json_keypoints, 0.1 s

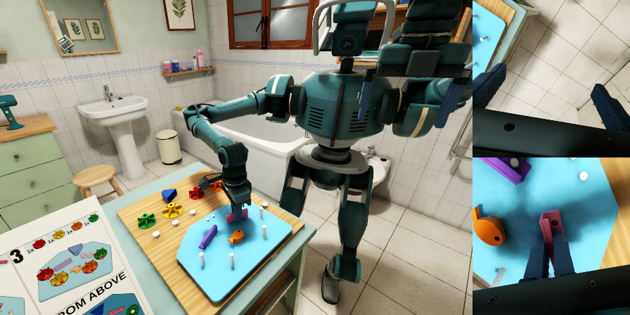R 437 -225 52, 0 0 -100, -66 -75 0, 8. L 402 109 384, 0 0 -100, 0 100 0, 110. Base. Camera 885 11 527, -78 -40 -48, -43 90 -5
{"right": {"points": [437.2, -224.4, 172.2, 446.1, -214.0, 52.2, 427.7, -235.1, 52.2]}, "left": {"points": [401.3, 108.9, 503.8, 401.4, 173.8, 383.7, 401.6, 43.8, 383.9]}, "base": [0.0, 0.0, 0.000]}

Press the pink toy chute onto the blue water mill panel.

{"right": {"points": [437.0, -224.3, 156.2, 443.5, -217.0, 36.2, 430.3, -232.1, 36.3]}, "left": {"points": [402.3, 108.6, 503.2, 402.4, 173.5, 383.1, 402.6, 43.5, 383.2]}}
